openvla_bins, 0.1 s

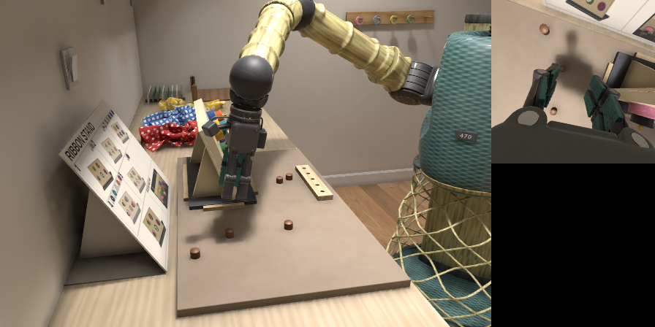R -28 46 836, -17 92 35, -15 -38 91, 55. Base. Camera 1262, -2 -93 -37

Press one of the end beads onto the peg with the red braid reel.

126 140 126 131 132 118 126 128 128 128
